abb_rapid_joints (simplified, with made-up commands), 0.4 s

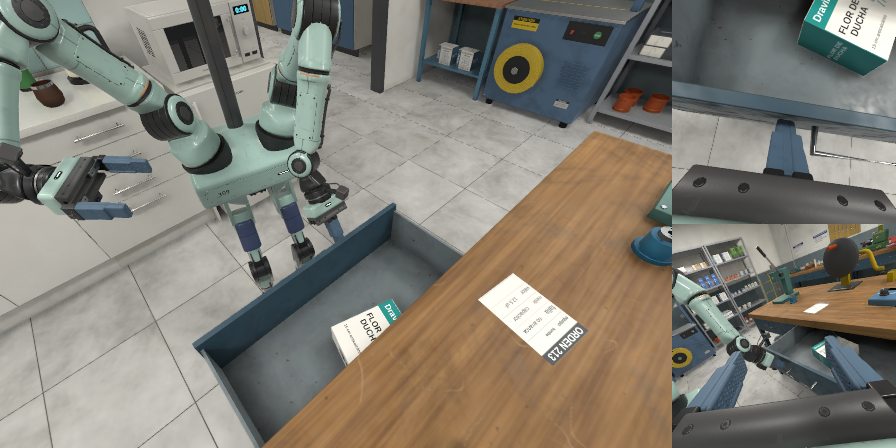R joints 32 8 -10 113 66 90 52, 349 -259 1113, 44 89 -11, 88 -45 -15, 94. L joints -19 40 -6 128 57 -33 141, 415 105 819, 52 11 -84, 21 -98 0, 0. Torso joints 337. Camera 899 -128 1439, -63 29 -72, 47 88 -5
T_ROB_R: MoveAbsJ [32.3,8.3,-9.7,112.9,65.6,89.7,51.7], v10, fine, tool0;
T_ROB_R: g_MoveTo 94.0;
T_ROB_L: MoveAbsJ [-19.4,40.0,-6.5,127.6,57.2,-33.4,141.1], v10, fine, tool0;
T_ROB_L: g_MoveTo 0.0;
Set_torso [336.7];

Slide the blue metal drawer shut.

T_ROB_R: MoveAbsJ [32.2,8.5,-9.6,112.8,65.7,89.6,51.7], v10, fine, tool0;
T_ROB_L: MoveAbsJ [-13.4,47.1,-6.6,113.0,46.9,-35.2,142.5], v300, fine, tool0;
